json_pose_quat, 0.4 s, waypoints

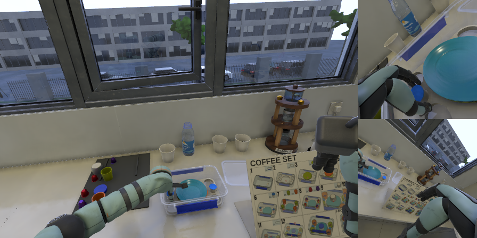R 363 -78 1212, 0 -1 -100, 100 0 0, 81, tips 13 -10 103, 18 89 104, 3 90 105. L 612 293 780, -1 -13 -99, -86 -50 7, 41, tips 12 -13 105, 18 -66 105, 4 -68 105. Base. Camera 153 36 1393, 83 36 -43, 38 -92 -5
{"right": {"position": [0.363, -0.078, 1.212], "rotation": [0.001, 0.707, 0.707, -0.003], "gripper": 0.081, "thumb": [0.013, -0.010, 0.103], "index": [0.018, 0.089, 0.104], "middle": [0.003, 0.090, 0.105]}, "left": {"position": [0.612, 0.293, 0.780], "rotation": [0.057, 0.865, -0.498, 0.030], "gripper": 0.041, "thumb": [0.012, -0.013, 0.105], "index": [0.018, -0.066, 0.105], "middle": [0.004, -0.068, 0.105]}, "base": [0.000, 0.000, 0.000]}

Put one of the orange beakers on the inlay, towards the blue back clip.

{"left": {"position": [0.612, 0.293, 0.807], "middle": [0.004, -0.067, 0.105]}}
